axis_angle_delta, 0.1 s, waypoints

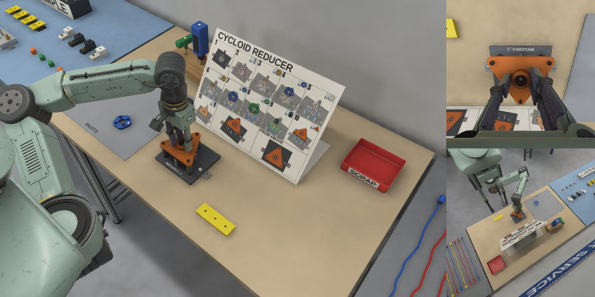R 606 81 87, 0 0 -100, 1 100 0, 34. Base. Camera 198 -431 831, 48 42 -77, 64 -76 -2

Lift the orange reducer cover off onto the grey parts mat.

position: 0.0 0.0 0.3; rotation: -0.08 0.02 1.00 0.5; gripper: 0.0
base: 0.0 0.0 0.0
